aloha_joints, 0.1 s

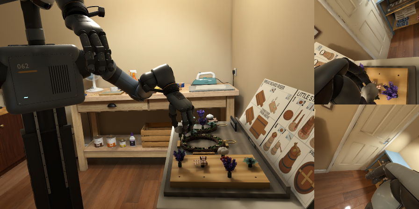R joints 103 42 -62 94 -106 96 -108, 501 65 429, 0 0 -100, 100 0 0, 96, tips 17 -13 122, 29 106 123, 6 107 125, -18 107 121. L joints -18 52 10 136 39 -76 28, 451 374 176, 0 1 -100, -100 -5 0, 30, tips 17 -24 123, 26 -71 125, 6 -70 124, -13 -41 61. Torso joints 710. Base. Camera 1076 -144 449, -81 54 -21, 57 82 -7
[-0.306, 0.908, 0.169, 2.378, 0.681, -1.327, 0.497, 0.31, 0.017, -0.024, 0.123, 0.026, -0.071, 0.125, 0.006, -0.070, 0.124, -0.013, -0.041, 0.061, 1.801, 0.732, -1.077, 1.641, -1.843, 1.667, -1.884, 1.00, 0.017, -0.013, 0.122, 0.029, 0.106, 0.123, 0.006, 0.107, 0.125, -0.018, 0.107, 0.121, 0.710, 0.000, 0.000, 0.000]

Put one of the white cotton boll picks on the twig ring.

[-0.474, 0.861, 0.355, 2.417, 0.777, -1.298, 0.369, 0.30, 0.018, -0.025, 0.123, 0.026, -0.070, 0.124, 0.006, -0.071, 0.124, -0.013, -0.040, 0.063, 1.802, 0.731, -1.077, 1.642, -1.844, 1.667, -1.884, 1.00, 0.017, -0.013, 0.122, 0.029, 0.106, 0.124, 0.006, 0.107, 0.125, -0.018, 0.107, 0.121, 0.710, 0.000, 0.000, 0.000]
